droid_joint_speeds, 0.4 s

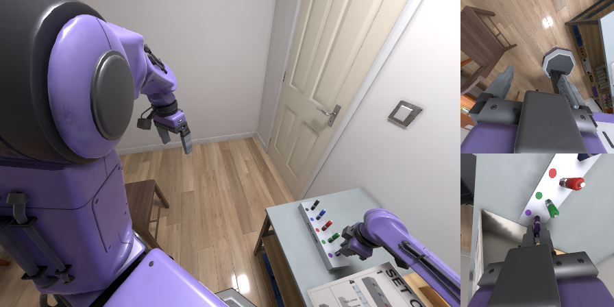R joints 60 53 105 103 -77 -103 -1, 488 -232 118, 0 0 -100, 99 -15 0, 13. L joints 170 -14 -38 113 42 -81 -21, 382 411 422, 0 0 -100, 0 -100 0, 94. Torso joints 797. Base. Camera 121 42 759, 63 37 -68, 51 -86 0

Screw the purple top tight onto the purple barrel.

[0.00, 0.00, 0.00, 0.00, 0.00, 0.00, 0.00, 0.70, 0.00, 0.00, 0.00, 0.00, 0.00, 0.00, 0.00, 0.00, 0.000, 0.000, 0.000, 0.000]
